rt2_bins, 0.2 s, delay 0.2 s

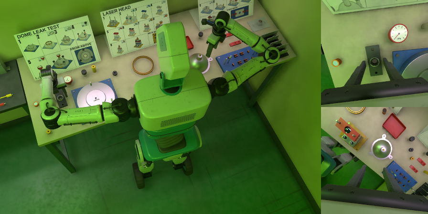R 329 -334 1111, 0 0 -100, 63 -78 0, 62. L 383 559 876, 0 0 -100, 14 -99 0, 64. Base. Camera -540 285 2506, 39 -16 -91, -28 -96 5

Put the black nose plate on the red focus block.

0 128 128 128 128 128 128 132 128 128 126 128 128 128 128 128 128 128
